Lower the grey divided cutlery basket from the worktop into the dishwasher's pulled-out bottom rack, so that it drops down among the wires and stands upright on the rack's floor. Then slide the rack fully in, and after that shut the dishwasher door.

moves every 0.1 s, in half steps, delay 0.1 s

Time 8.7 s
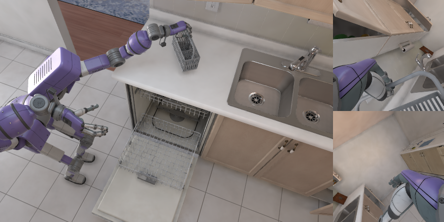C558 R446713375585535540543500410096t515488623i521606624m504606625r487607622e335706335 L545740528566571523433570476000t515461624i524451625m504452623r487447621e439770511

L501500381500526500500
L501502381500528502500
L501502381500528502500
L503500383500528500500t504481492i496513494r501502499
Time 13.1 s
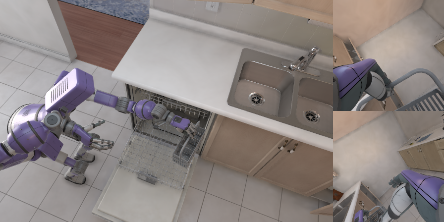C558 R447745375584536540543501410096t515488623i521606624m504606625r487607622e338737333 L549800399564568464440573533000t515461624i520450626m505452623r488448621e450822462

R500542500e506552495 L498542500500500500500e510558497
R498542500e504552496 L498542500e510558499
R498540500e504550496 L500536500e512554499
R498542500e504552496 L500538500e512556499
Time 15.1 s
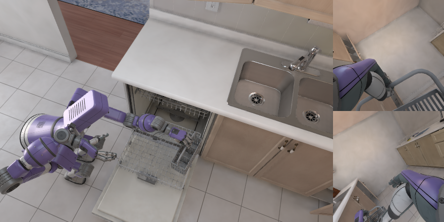C558 R446778375585535540543500410096t515488623i521606624m504606625r487607622e339776331 L548832400564568465440573533000t516461624i521450625m505453622r488448620e457865460

L493522507500498500500t503483493i499509496m500502499e496516518
L489542511t503485494i499508497m500501499e494524539
L485558515502496502500t503486495i500507497e491530551
L480576522502496504500t503487496r500499500e478546546
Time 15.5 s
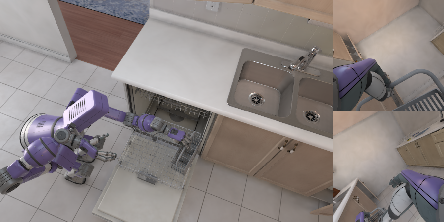C558 R446778375585535540543500410096t515488623i521606624m504606625r487607622e340776331 L547836401565568465440573532000t515462624i521450625m505453622r488448620e456868464

L474590526502494504500i500506498r500499501e465562535
L473602529502494504500t503487496m499501500
L473608531502494504500t503487496i499505498r500499500
L471608531502494504500m500501500r499500500
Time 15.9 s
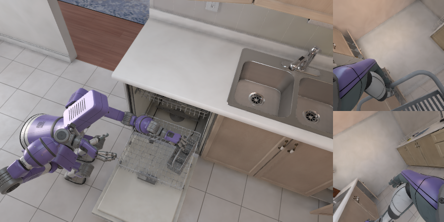C558 R446778375585535540543500410096t515488623i521606624m504606625r487607622e340776331 L542855406564570469437571531000t516462624i522450625m505452622r488446621e450880472

L469610531500492504500t502488496
L471608529500492504500
L473610529502494504500t502488496i499505498
L474604526502494504500r501501500
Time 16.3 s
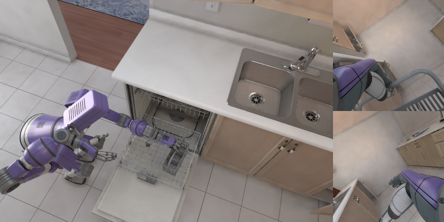C558 R446778375585535540543500410096t515488623i521606624m504606625r487607622e340776331 L535878413564572473434569528000t516463624i522450625m505452623r487446621e437893476

L478600524502494504500
L484596518
L487592511502498502500
L491584507
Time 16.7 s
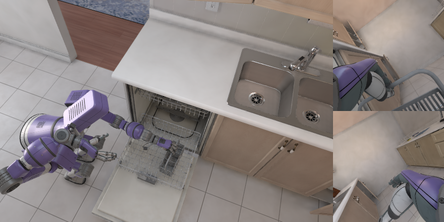C558 R446778375585535540543500410096t515488623i521606624m504606625r487607622e339776331 L530902418563574476431568527000t515463624i521451625m505453623r488447621e423903478

L494576505500498500500
L498566502
L500556500
L500546500
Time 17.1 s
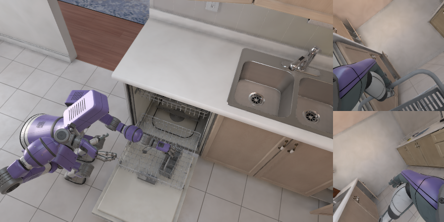C558 R446778375585535540543500410096t515488623i521606624m504606625r487607622e340776331 L529918419563574476431567526000t515463624i521451625m505453623r488447621e418905475

L500538500
L500526500
L500518500
L500512500
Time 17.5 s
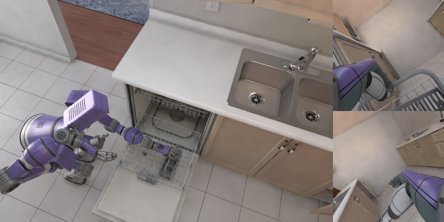C558 R446778375585535540543500410096t515488623i521606624m504606625r487607622e340776331 L530925419563574476431567526000t516463624i521451625m505453623r488447621e417906473

L498506500
L498506500
hold
hold
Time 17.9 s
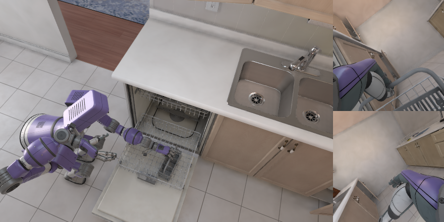C558 R446778375585535540543500410096t515488623i521606624m504606625r487607622e340776331 L530926419563574476431568526000t516463624i521450625m505453623r488447621e417906472

L500500500
hold
hold
hold
L500498500
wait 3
L500500500t502492498i500503499
Lt500498500i500501500m500500499
Lt500501500i500499500m500499500r500499500
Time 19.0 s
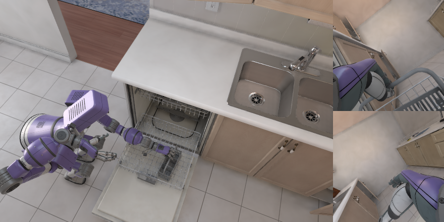C558 R446778375585535540543500410096t515488623i521606624m504606625r487607622e340776331 L529926419563574477431567526000t516463624i521450625m505452623r488447621e417906472

Li500498500m500498500r500498500
Lt500502499i500497500m500498500r500497500
Lt500502500i500497501m500497500r500497500
Lt500507500i500492501m500492501r500494500
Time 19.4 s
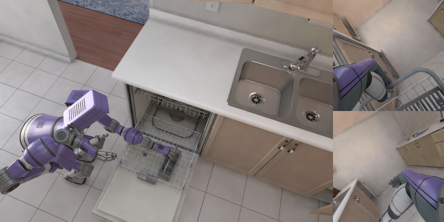C558 R446778375585535540543500410096t515488623i521606624m504606625r487607622e340776331 L529926419563574477431567526001t516465624i521448625m505450623r488444621e417906472

Lt500511500i500485501m500486501r500491500
Lt500515500i500482499m500485501r500486500
Lt500510500m500485501r500490500
Lt500504500r500492500
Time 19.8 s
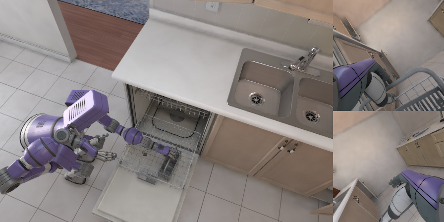C558 R446778375585535540543500410096t515488623i521606624m504606625r487607622e340776331 L529926419563574477431567526029t515478624i521432626m505435624r488432621e417906472

Lt500499500
hold
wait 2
L496498502
L490494505
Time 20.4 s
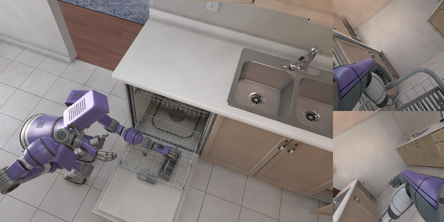C558 R446778375585535540543500410096t515488623i521606624m504606625r487607622e340776331 L529926419563574477431567526036t516479624i521428625m505428625r488427621e417906472

L482486506
L474476504500498502500
L461470494503496508500
L448466481505494514500e478508500
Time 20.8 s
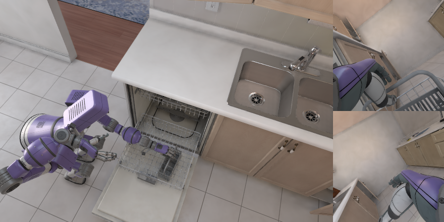C558 R446778375585535540543500410096t515488623i521606624m504606625r487607622e339776331 L526923420563574477430567526036t516478624i521428625m505428625r488427621e414907474

L436472462508492517500e488504499
L431480446510490521500e500500496
L430500436510494517500e507498491
L433518430507498511500e511496493
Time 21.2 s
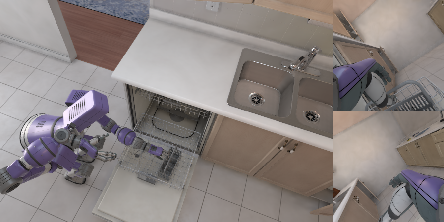C558 R446778375585535540543500410096t515488623i521606624m504606625r487607622e340776331 L513918412554582484421557525036t515478624i521428625m505428625r488427621e411908474

L437540426505504506500e512496499
L443556427504508500500e512496501
L445568427503512494500e499500492
L447572427501514492500e481506474
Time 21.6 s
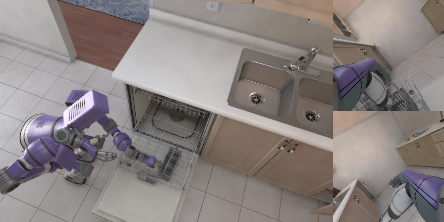C558 R446778375585535540543500410096t515488623i521606624m504606625r487607622e340776331 L500925397551585487419552528036t515478624i521428625m505428625r488427621e413907473

L447574429501514492500e468510461
L451574432501514492500e470508457
L459578444501512492500e474504460
L470576463501508494500
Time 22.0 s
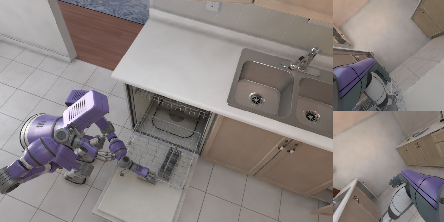C558 R446778375585535540543500410096t515488623i521606624m504606625r487607622e340776331 L489940382555582483426557536036t515478624i521428625m505428625r488427621e408909465

L482570482502506498500
L493562495500504498500
L500544504
L501528506
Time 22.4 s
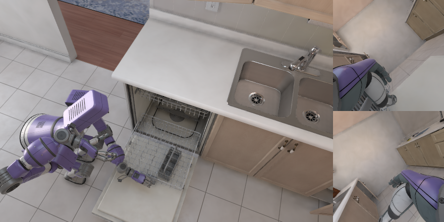C558 R446778375585535540543500410096t515488623i521606624m504606625r487607622e340776331 L485955377557580482430559540036t515478624i521428625m505428625r488427621e406909459

hold
hold
L502500502
L504498504
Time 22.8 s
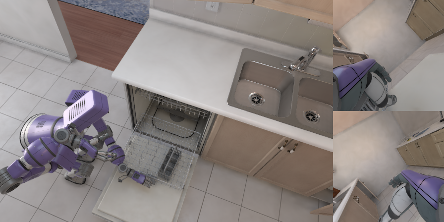C558 R446778375585535540543500410096t515488623i521606624m504606625r487607622e340776331 L485959378557580481430559540036t515478624i521428625m505428625r488427621e407909459

L505496508
L507496515
L510498525
L515500537500496500500
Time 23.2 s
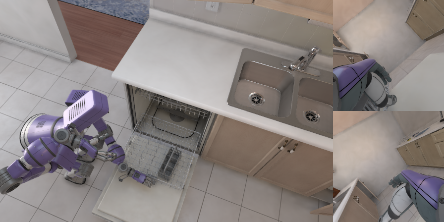C558 R446778375585535540543500410096t515488623i521606624m504606625r487607622e340776331 L486958379557580481430559540036t515478624i521428625m505428625r488427621e407909460

L520500546500492500500
L526500560500490500500r499500500
L531500571500486500500e504502540
L535500577500482500500e506500538
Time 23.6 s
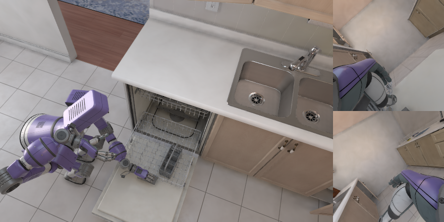C558 R446778375585535540543500410096t515488623i521606624m504606625r487607622e340776331 L490958389557580484428559537036t515478624i521428625m505428625r488427621e407909466

L538500583500478498500
L540502589500476498500
L543502590498476498500
L543500590498474498500
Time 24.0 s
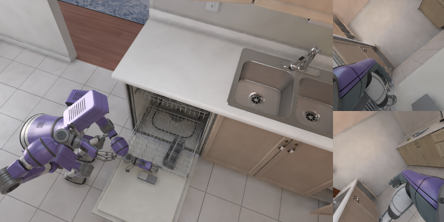C558 R446778375585535540543500410096t515488623i521606624m504606625r487607622e340776331 L499958409560580493423560524036t515478624i521428625m505428625r488427621e407909475

L542500588500474498500
L542502588500474498500e512494521
L543502590500476498500
L543500590500476498500
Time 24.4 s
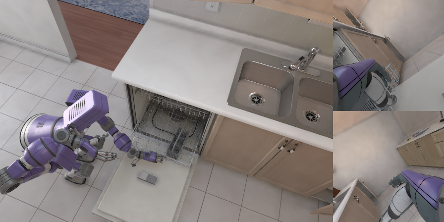C558 R446778375585535540543500410096t515488623i521606624m504606625r487607622e340776331 L507958426561579502421561511036t515478624i521428625m505428625r487427621e408909478

L543500590500474498500
L542500588502474498500r500500501
L545500590502474498500
L542500588500476498500
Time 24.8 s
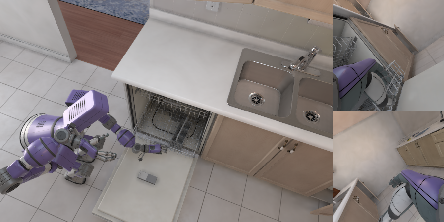C558 R446778375585535540543500410096t515488623i521606624m504606625r487607622e340776331 L515959446561578514421562497036t515478624i521428625m505428625r488427621e411908481

L542500588500476498500
L540500585500476500500r500500499
L537500577500478500500
L532500565500482498500
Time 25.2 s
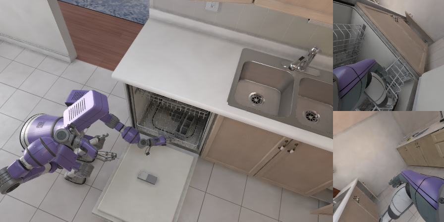C558 R446778375585535540543500410096t515488623i521606624m504606625r487607622e340776331 L525959467558578525424562482036t515478624i521428625m505428625r488427622e418905482

L527500552500486498500
L517500537500488500500
L512500525502492500500
hold
